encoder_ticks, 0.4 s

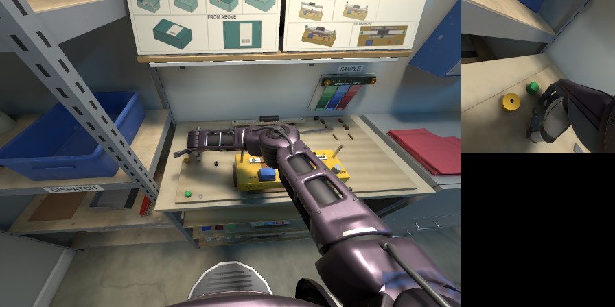R joints 81 1 -107 67 52 -53 70, 587 113 18, 0 -1 -100, 97 26 0, 16, tips 13 19 90, 14 59 91, 5 36 63, -8 34 55, -18 32 50. Torso joints 686. Base. Camera 130 -6 544, 66 -5 -75, -7 -100 0
2973,2059,833,2808,2634,1446,2847,16,13,19,90,14,59,91,5,36,63,-8,34,55,-18,32,50,686,0,0,2048

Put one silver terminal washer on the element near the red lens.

2974,2063,833,2812,2634,1446,2847,16,13,19,90,14,59,92,5,36,63,-8,34,56,-18,32,50,686,0,0,2048
